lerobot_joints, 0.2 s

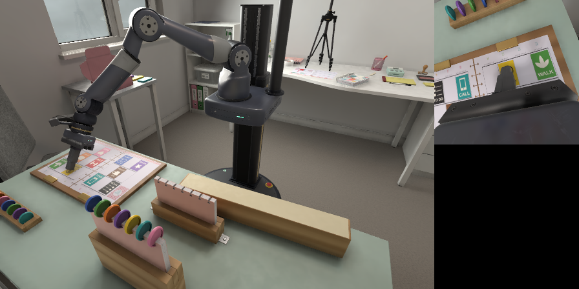R joints 36 74 56 51 27 103, 664 -337 808, 60 0 -80, 0 -100 -1, 0. Torso joints 540. Base. Camera 977 421 1293, -74 -41 -53, -48 88 -1
{"j1.pos": 35.8, "j2.pos": 73.8, "j3.pos": 56.5, "j4.pos": 50.6, "j5.pos": 27.5, "j6.pos": 103.3, "grip.pos": 0, "t1.pos": 540.4, "forward.pos": 0.0, "left.pos": 0.0, "turn_left.pos": 0.0}

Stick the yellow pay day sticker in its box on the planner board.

{"j1.pos": 35.7, "j2.pos": 73.5, "j3.pos": 56.2, "j4.pos": 49.6, "j5.pos": 27.7, "j6.pos": 104.5, "grip.pos": 0, "t1.pos": 539.9, "forward.pos": 0.0, "left.pos": 0.1, "turn_left.pos": 0.0}
